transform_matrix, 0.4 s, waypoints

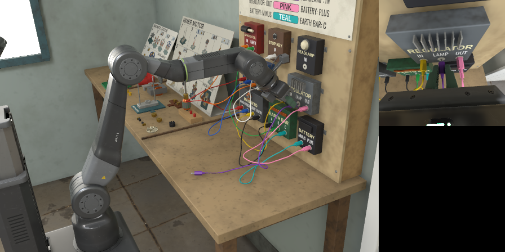R 744 -115 1040, 70 1 -71, 1 -100 0, 13. Base. Camera -46 -1096 1541, 36 83 -42, 91 -42 -6
matrix: 0.710 0.010 0.704 0.744 0.009 -1.000 0.005 -0.115 0.704 0.003 -0.710 1.040; gripper: 0.013
base: 0.000 0.000 0.000

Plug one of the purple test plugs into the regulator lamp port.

matrix: 0.708 0.006 0.707 0.756 0.006 -1.000 0.003 -0.115 0.707 0.002 -0.708 1.040; gripper: 0.000
